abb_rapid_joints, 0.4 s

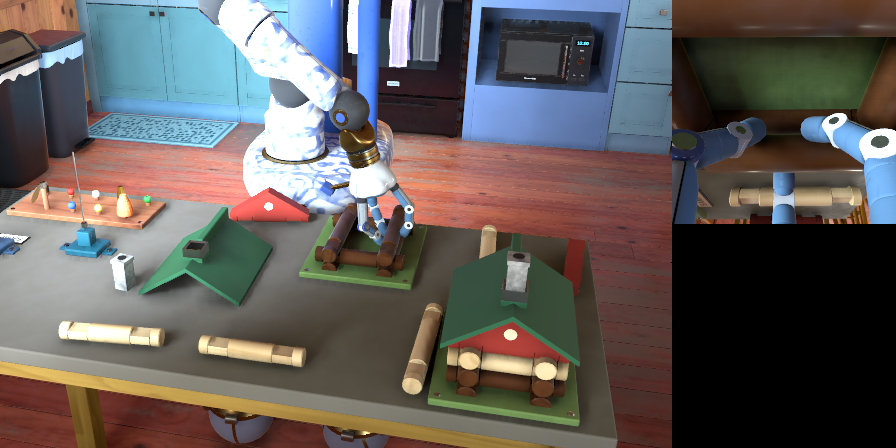R joints 23 46 68 121 -50 36 -75, 396 274 50, 1 32 -95, -85 50 16, 36, tips 0 -24 146, 22 11 145, -25 15 147. Torso joints 477. Base. Camera 1694 444 710, -88 -19 -44, -21 98 0
MoveAbsJ [23.0,46.1,68.2,120.8,-49.6,36.1,-75.2], vmax, fine, tool0;
g_MoveTo 35.7;
Set_thumb [0.0,-24.3,145.7];
Set_index [21.6,11.1,145.3];
Set_middle [-25.0,14.6,146.6];
Set_torso [476.7];
Set_base [0.0,0.0,0.0];

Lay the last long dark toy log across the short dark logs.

MoveAbsJ [22.3,46.4,67.0,120.9,-50.5,35.3,-74.8], vmax, fine, tool0;
g_MoveTo 39.8;
Set_thumb [0.0,-26.7,145.9];
Set_index [23.6,11.1,145.3];
Set_middle [-26.7,16.3,147.3];
Set_base [-0.1,0.1,0.0];
